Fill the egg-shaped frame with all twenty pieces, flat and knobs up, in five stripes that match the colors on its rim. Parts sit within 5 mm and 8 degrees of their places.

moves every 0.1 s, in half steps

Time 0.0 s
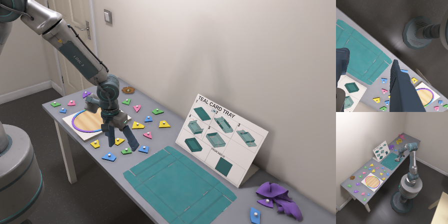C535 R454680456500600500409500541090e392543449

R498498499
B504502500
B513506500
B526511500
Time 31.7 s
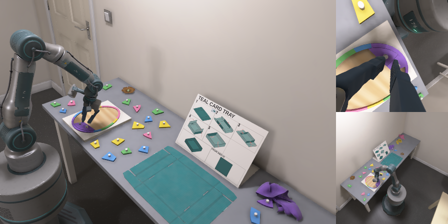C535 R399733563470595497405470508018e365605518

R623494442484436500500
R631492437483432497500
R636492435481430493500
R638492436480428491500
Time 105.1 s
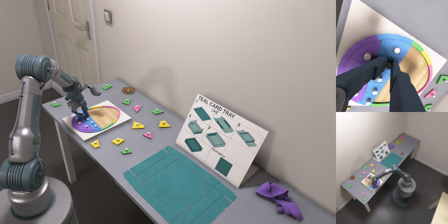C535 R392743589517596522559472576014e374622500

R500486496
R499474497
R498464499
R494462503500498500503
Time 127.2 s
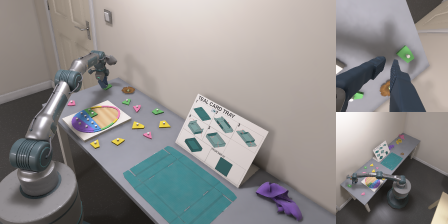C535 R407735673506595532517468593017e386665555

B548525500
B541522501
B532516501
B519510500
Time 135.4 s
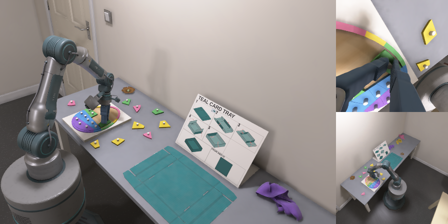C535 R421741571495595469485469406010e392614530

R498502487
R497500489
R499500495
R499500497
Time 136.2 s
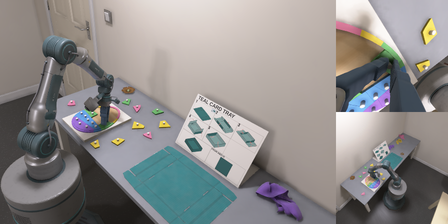C535 R421742569495595470485469406012e392614530

hold
hold
hold
R500498500
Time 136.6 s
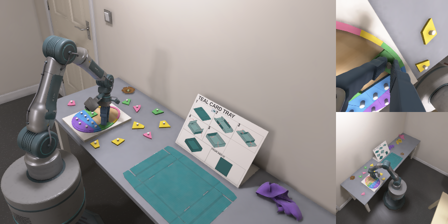C535 R421742569495595469485469406014e392614530

hold
hold
hold
R498486499
R498474499
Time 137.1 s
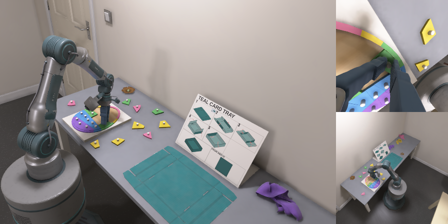C535 R421741569495595470485469406014e391614529

R500466500
R501466505500498500504
R508474526500496500500
R518482549500492500500
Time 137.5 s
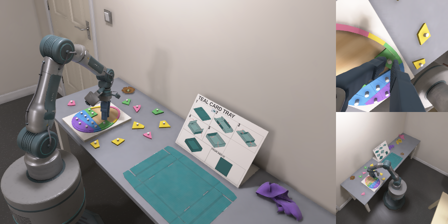C535 R423735573496595470487469406018e390612528

R529492579500488500500
R538498603500484500500
R543506617500482500500
R546510621500482500500
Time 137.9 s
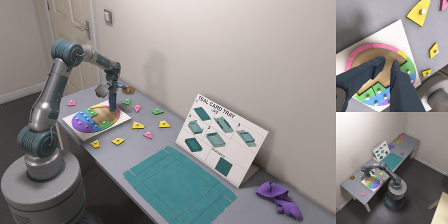C535 R431735596499595468498468405018e395622541

R546516624501480498500
R545518625503480499500
R546520624503480499500
R545520618503482499500
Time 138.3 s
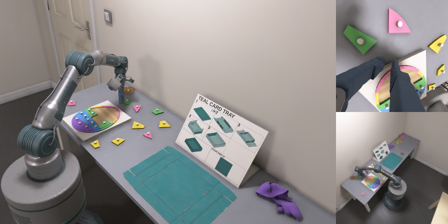C535 R442739623503595468512468406018e402642559

R537518600502484497500
R528512576502488497500
R517506547503492499500
R509502521503496499500
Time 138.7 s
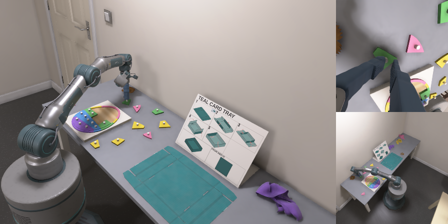C535 R447742637506595469519468407018e405665571

R504498505
hold
hold
R500512500
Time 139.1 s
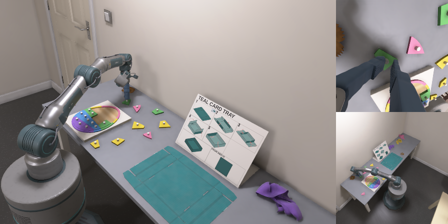C535 R448742638507595470519469407018e405666571

R502522501
R501524498
R499518497
R498510496
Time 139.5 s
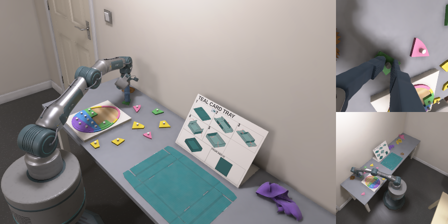C535 R448747638507595470519469407018e406668572

R499504497
hold
R499498497500498500490
hold
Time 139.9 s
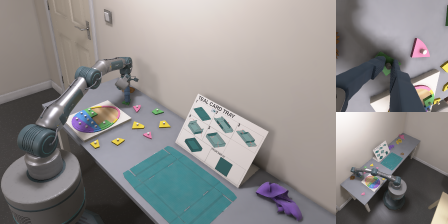C535 R448747638507595470520469407017e406669572

hold
hold
hold
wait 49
R498498496
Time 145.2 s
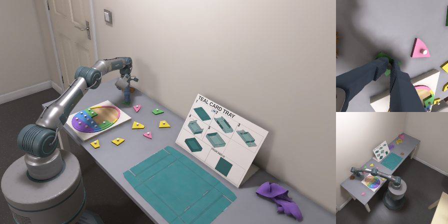C535 R448747638507595470520469407011e406669572

hold
hold
hold
R499482497
R499466497
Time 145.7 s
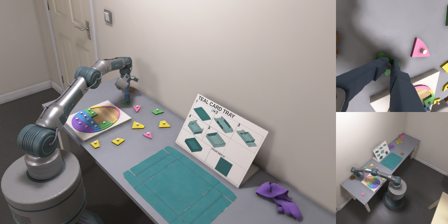C535 R448747638507595469520469407011e405668572

R498454496
R493452492500502500500
R479454481500508500500
R462460466500514500500
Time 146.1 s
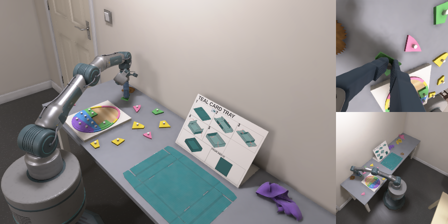C535 R446737636506595469518469407011e404661570

R439472446502520501500
R422486432502526501500
R408492424500530500500
R404496422500532500500
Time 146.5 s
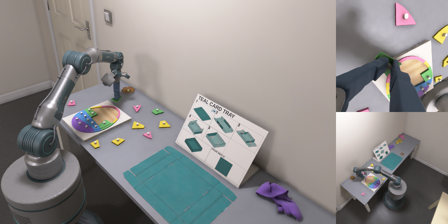C535 R430734623501595470500470405010e396640559

R404496422502532501500
R409496425501530503500
R424496436499526502500
R441498450499520502500
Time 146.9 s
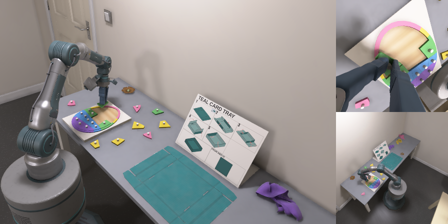C535 R411734608495596472480471406011e388625548

R462498469499512502500
R481498485499506502500
hold
hold
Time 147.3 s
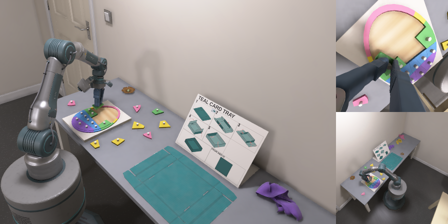C535 R406734604493596472474471408011e386622545

hold
hold
hold
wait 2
B497497500
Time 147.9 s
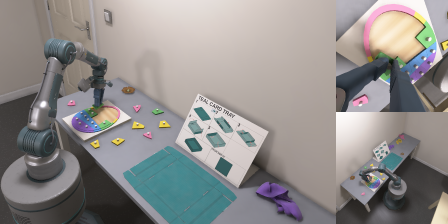C535 R406734604492596472474471408011e386622545

B488490500
R502496497502500501500 B475480500
B465472500
B462468500
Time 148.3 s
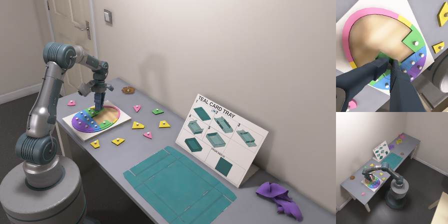C535 R410734590492596472474471408011e389622533

B464470499
B471476499
B483486500
hold
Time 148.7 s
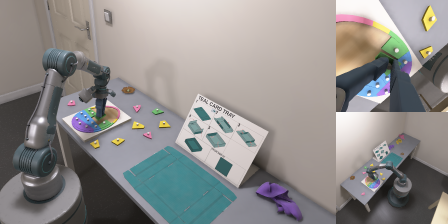C535 R414734577492596472474471408011e394622518

hold
hold
hold
hold
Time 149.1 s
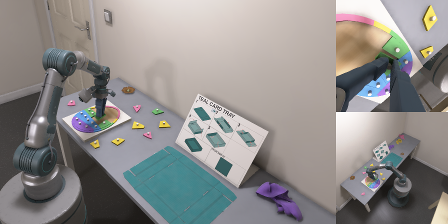C535 R414734577492596472474471408011e394622518

hold
hold
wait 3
R499514497
R499528497500502500500
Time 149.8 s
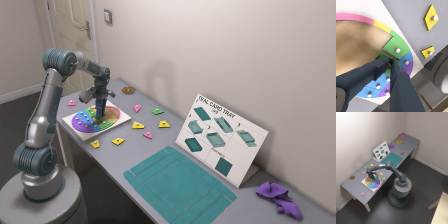C535 R413736577492596472474471408011e394623519

R500530500
R500520500
R499514497
R499512497
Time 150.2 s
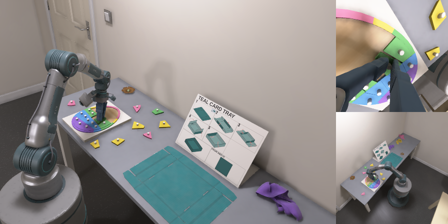C535 R413741577492596472473471408011e395625521

R500508493
R502504489
R502500489
R500500493
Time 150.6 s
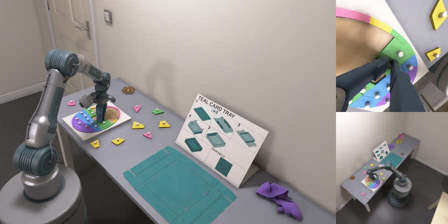C535 R413743576492596472474471408011e395625521

hold
R499498497
R499498497500500500496
hold
hold
